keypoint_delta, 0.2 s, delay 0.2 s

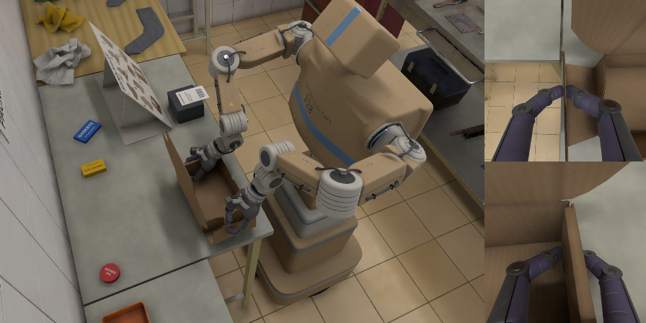R -149 1172 810, -68 70 -20, -31 -4 95, 4, tips 0 -9 145, 0 11 146. L 11 1079 561, -44 86 -25, -46 2 89, 0, tips 0 6 145, 0 -7 146. Base. Camera 1189, 4 80 60, 100 -5 0

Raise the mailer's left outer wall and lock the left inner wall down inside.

R500502500500501505503501496t500508497i500480490 L484484529509501485509497485t500486492i500521489 B500500500
